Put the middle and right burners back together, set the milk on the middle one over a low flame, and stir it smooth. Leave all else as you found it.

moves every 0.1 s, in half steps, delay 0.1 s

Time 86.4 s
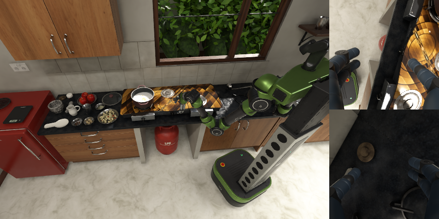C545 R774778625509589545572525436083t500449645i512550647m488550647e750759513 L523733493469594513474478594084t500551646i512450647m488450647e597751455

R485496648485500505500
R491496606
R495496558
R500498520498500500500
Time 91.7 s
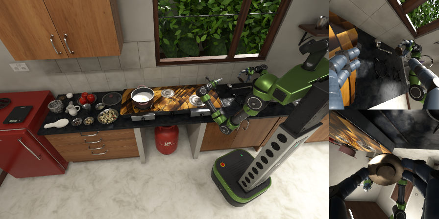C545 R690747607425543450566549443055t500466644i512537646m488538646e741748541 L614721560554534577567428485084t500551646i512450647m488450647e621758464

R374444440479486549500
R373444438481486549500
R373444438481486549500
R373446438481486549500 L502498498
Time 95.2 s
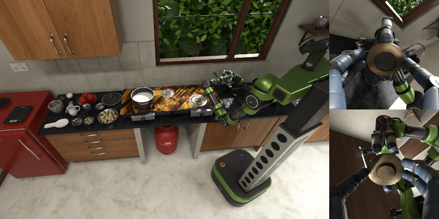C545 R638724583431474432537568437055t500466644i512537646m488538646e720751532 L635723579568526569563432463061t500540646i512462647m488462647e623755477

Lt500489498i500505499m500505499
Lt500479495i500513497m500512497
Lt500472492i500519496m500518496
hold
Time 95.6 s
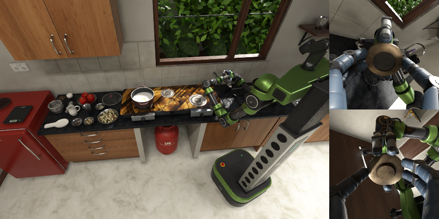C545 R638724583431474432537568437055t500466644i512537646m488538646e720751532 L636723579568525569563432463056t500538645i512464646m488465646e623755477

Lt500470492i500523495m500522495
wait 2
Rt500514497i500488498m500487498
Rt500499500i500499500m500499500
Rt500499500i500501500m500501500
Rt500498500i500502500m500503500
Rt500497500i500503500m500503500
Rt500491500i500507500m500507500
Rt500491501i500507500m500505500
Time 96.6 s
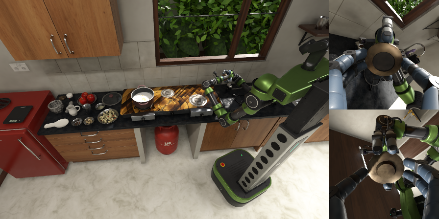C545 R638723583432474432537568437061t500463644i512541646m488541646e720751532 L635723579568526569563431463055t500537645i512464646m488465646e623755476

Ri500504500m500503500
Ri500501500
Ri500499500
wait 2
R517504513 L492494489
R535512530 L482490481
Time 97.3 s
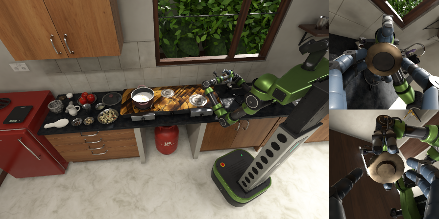C545 R638723583432474432537568437075t500454645i512546646m488546646e720751532 L635723579568526569563432463055t500537645i512464646m488465646e623755476

R553516540502502500500 L475492477498498502500
R567520539505504497500t500505500i500495500m500496500 L471496479493496504500
R591522528514512491500t500513500i500488500m500488500 L466510493482492510500
R615524515522522485500i500488500m500488500 L463524509469488517500
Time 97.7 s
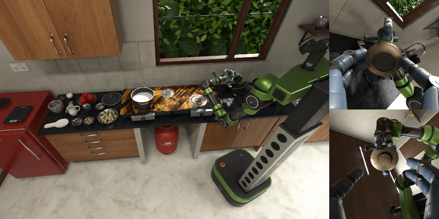C545 R646726589430476433537569437070t500456645i512543646m488544646e724750535 L631722576567528569564432466055t500537645i512464646m488465646e622755475

R637526503529530480500t500512500i500488500m500488500 L460540526456482523500
R650528496534534475500t500512500i500488500m500488500 L459552539446476527500
R655530491535536472500t500511500i500488500m500488500 L456560546441474530500
R657530491537536472500t500503500i500498500m500497500 L455562550439472533500
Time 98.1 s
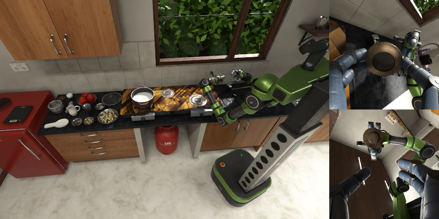C545 R667731591418495443535574443039t500472645i512528646m488529647e735755526 L625730581555552565575434489055t500536645i512464646m488465646e619752481

R657530489537536470500t500511497i500491498m500491498 L455562552439472533500
R655530489534534469500t500502500i500499500m500498500 L456564554439472533500
R655530489532534467500t500511497i500491498m500491498 L456564554439472533500
R655530489532534467500t500498502i500499501m500499501 L457564551440472535500
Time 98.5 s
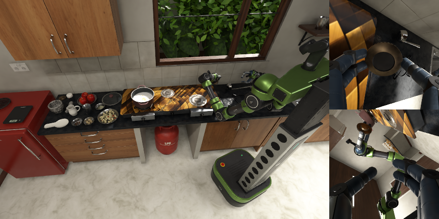C545 R689736590410516459536579450025t500480644i512522646m488522646e742758519 L618740588538577552583448517055t500536645i512464646m488465646e617747488

R655530489532532465500t500505499i500496499m500496499 L455564552440472535500
R655532489529532463500t500495502i500502501m500502501 L457566551440474535500
R655532487527530462500 L461568551439474533500
R655532487525530460500 L466568544443474532500
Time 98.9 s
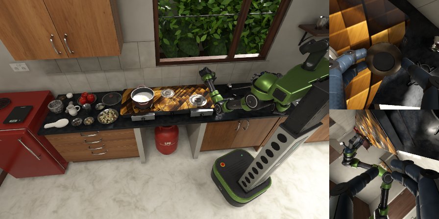C545 R714742590409538482542580457019t500482644i512519646m488519646e747759513 L610752596516595525586474544055t500536645i512464646m488465646e616738501

R655530487525530460500 L477550529458482525500
R653530489522530459500
R653530489520528459500
R653530489518528458500
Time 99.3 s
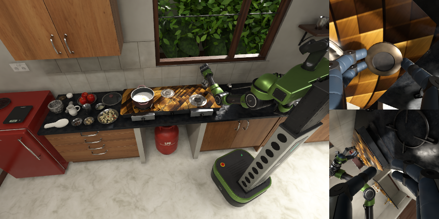C545 R739748589418558504551575459025t500478646i512521646m488521646e752760510 L605761602501600500582499557055t500536645i512464646m488465646e617728512

R651530490516526456500
R651530490515526454500
R651530490513526454500
R651532490511526455500
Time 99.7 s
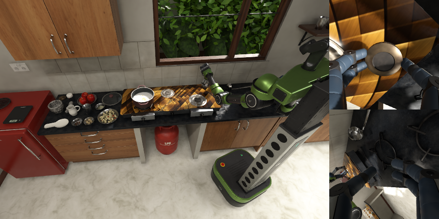C545 R764753588436574522561566457026t500478646i512521646m488521646e758759510 L605761602500600499582500557055t500536645i512464646m488465646e617727513

R651532490507526456500
R651532492505524454500 L499498496
R649532492501524455500
R649532492499524455500
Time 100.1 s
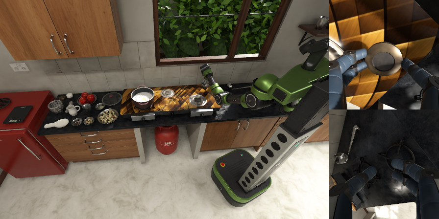C545 R789759588459585534569553451026t500478646i512521646m488521646e764757510 L605761602500600499582500557055t500536645i512464646m488465646e617728513

R649532492497524456500
R650532494497524456500
R650532494495522456500
R650532494491522457500
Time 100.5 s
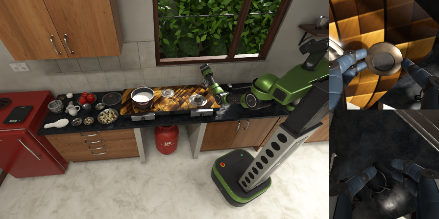C545 R817766587488592537573533440026t500478646i512521646m488521646e772754512 L605761602500600499582500557055t500536645i512464646m488465646e617728512

R650532494489522457500
R650532496485522458500
R650534496486522460500
R642532496484520462500
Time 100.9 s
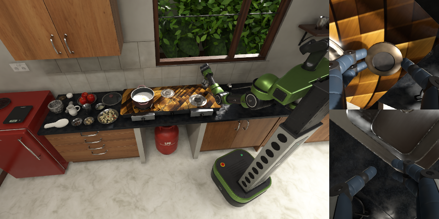C545 R839771587511594532571516431026t500478646i512521646m488521646e778752513 L605761602500600499582500557055t500536645i512464646m488465646e617728512

R604522497488514472500 Lt500472492i500524494m500523494
R559510498
hold
hold
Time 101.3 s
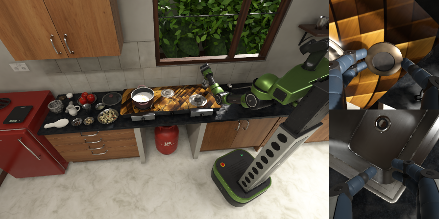C545 R858775586528593524566499425026t500478646i512521646m488521646e784748516 L605761602500600499582500557055t500537645i512464646m488465646e617728512

hold
hold
hold
hold
R496498499
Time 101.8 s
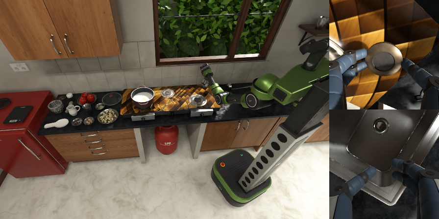C545 R859775586530593523566498424026t500478646i512521646m488521646e784748517 L605761602500600499582500557055t500537645i512464646m488465646e617728512

hold
hold
hold
hold
B501502500
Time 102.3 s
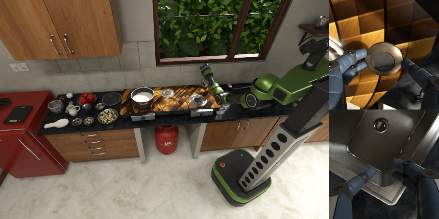C545 R859775586530593523566498424026t500478646i512521646m488521646e783748517 L605761602500600499582500557055t500537645i512464646m488465646e617728512

B503508500
B506518500
B510527500
B513536500
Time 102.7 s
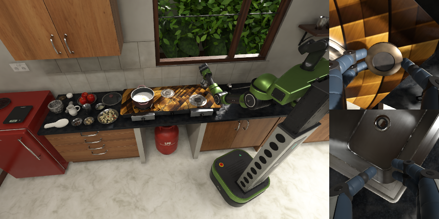C545 R854776586529593523566498424026t500478646i512521646m488521646e779748516 L600761601500600499582501557055t500537645i512464646m488465646e613728512

B516543500
B519550500
B521555500
B522559500
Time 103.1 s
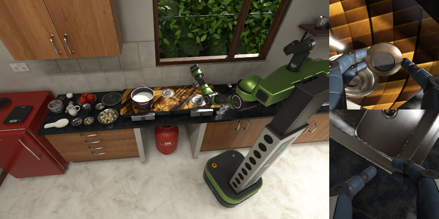C545 R832775584529593523566498425026t500478646i512521646m488521646e760748515 L579761599500600499582500557055t500537645i512464646m488465646e594728510

B522562500
B523564500
B524564500
B523563500
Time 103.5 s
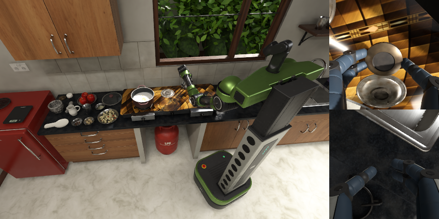C545 R800775581530593524566498424026t500478646i512521646m488521646e724748511 L546761596500600500582500557055t500537645i512464646m488465646e558728507

B522560500
B521556500
B519551500
B516544500
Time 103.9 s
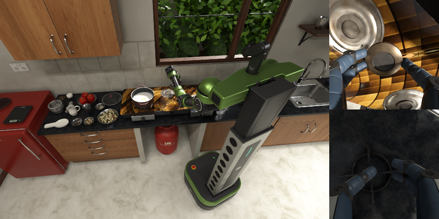C545 R776775579530593523565498424026t500478646i512521646m488521646e704748510 L522761594500600499582500557055t500537645i512464646m488465646e538728505

B513537500
B511529500
B508520500
B504510500
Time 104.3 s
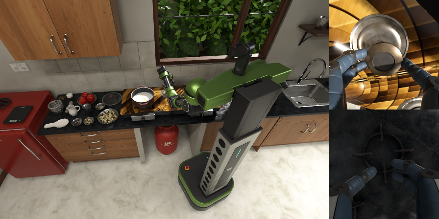C545 R760775577530592524565498424026t500478646i512521646m488521646e686748508 L506761593500600500582500557055t500537645i512464646m488465646e520728504

hold
hold
hold
hold
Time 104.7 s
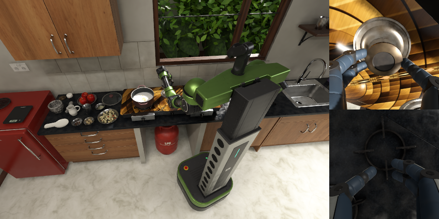C545 R759776577529593523565498424026t500478646i512521646m488521646e684748508 L506761593500600499582500557055t500537645i512464646m488465646e517728504

hold
L493528493
L492554489502498500500
L494564489
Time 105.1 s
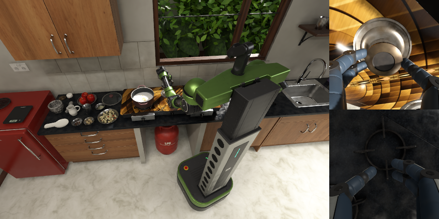C545 R759775578530593523566498424026t500478646i512521646m488521646e683748508 L505763593500600499582500557055t500537645i512464646m488465646e517728503

L494552491
L497536495
L497526495
L497514496
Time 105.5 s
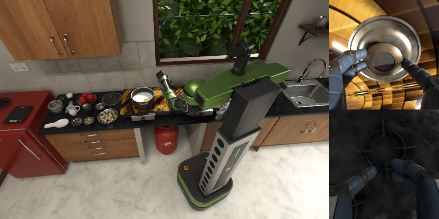C545 R759775578530593523565498424026t500478646i512521646m488521646e684748508 L504772592500600500581500558055t500537645i512464646m488465646e517731501

hold
L498502498
hold
hold
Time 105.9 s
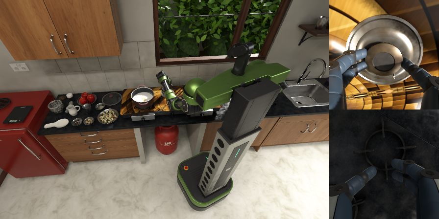C545 R759775577530593523565498424026t500478646i512521646m488521646e684748508 L504773592500600500581500558055t500537645i512464646m488465646e517731501

Lt500478496i500518497m500518496
Lt500493499i500506499m500506499
R500498498 Lt500501500i500499500m500499500
Lt500502500i500498500m500498500
Lt500502500i500497500m500497500
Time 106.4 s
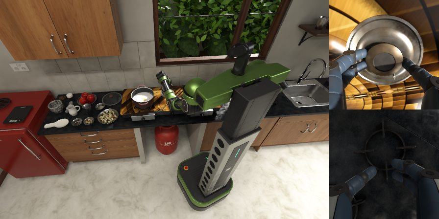C545 R759775578530593523566498424026t500478646i512521646m488521646e683748508 L504773592500600500581500558059t500539645i512463646m488464646e517731501

Lt500503500i500496500m500496500
Lt500504500i500495500m500494500
Lt500504500i500496500
Lt500502500
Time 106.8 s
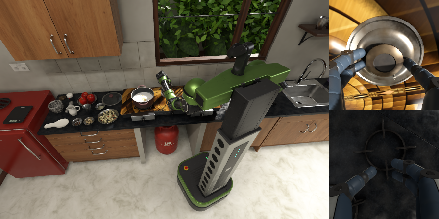C545 R759775578530593523566498424026t500478646i512521646m488521646e684748508 L504774592500600500581500558067t500543645i512459646m488459646e517731501

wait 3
R499516496492500510500t500503499i500499500m500499500 L500460498
R501532494484500522500t500509497i500494498m500494498 L499428496
R501546494477500529500t500503499i500498500m500498500 L500428498
R501552494476502531500t500509497i500493498m500493498 L501456496
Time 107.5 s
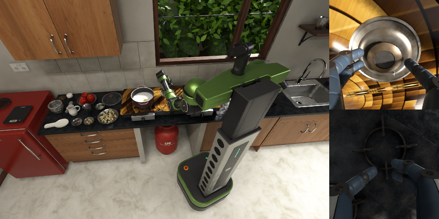C545 R759778577525595520566498425021t500481645i512519646m488519646e685746509 L504769592500600500581500558070t500544645i512458646m488457646e517730501

R501554494476500531500t500500501i500500501m500500501
R498552492478500531500t500496502i500501501m500502501
R498550492480500524500
R499550494485500517500i500502501
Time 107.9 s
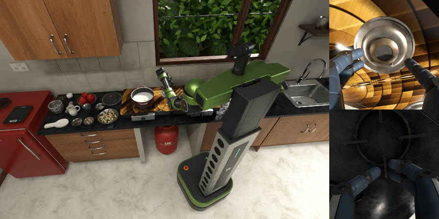C545 R759788576506600505566500425017t500483645i512517646m488517646e694738515 L504764592500600500581500558070t500544645i512458646m488457646e517729502

R499550496492500510500
R499546496
R497532496
hold
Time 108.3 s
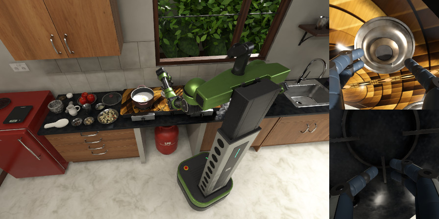C545 R759795576500600500566500425021t500481646i512518647m488518646e697735516 L504764592500600500581500558070t500544645i512458646m488457646e517729502

hold
L500498498
hold
hold
hold
